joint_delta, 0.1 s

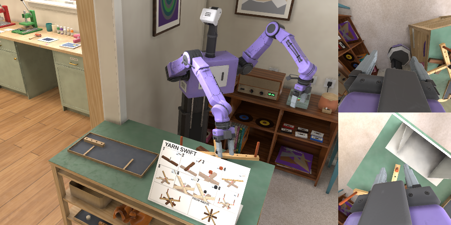R joints 131 -2 5 73 2 -38 20, 697 -201 230, 44 0 -90, 0 -100 0, 50. L joints 167 24 -8 104 -4 -71 38, 465 390 302, 0 0 -100, 34 -94 0, 94. Torso joints 805. Base. Camera 1639 -831 1075, -82 29 -50, 32 95 3

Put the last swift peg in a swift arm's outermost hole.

R591469516566519470538500 L501501499501499500499500 B500500500
